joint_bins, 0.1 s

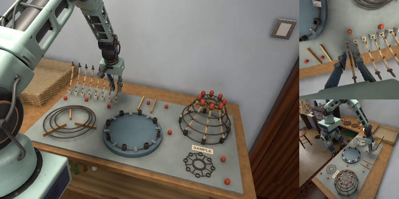R joints 2 56 5 83 -9 23 7, 690 10 111, 31 0 -95, 0 100 0, 23. Torso joints 424. Base. Camera -164 -320 686, 81 15 -57, 23 -97 8

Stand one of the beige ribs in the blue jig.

128 132 128 125 128 127 128 42 128 128 128 128
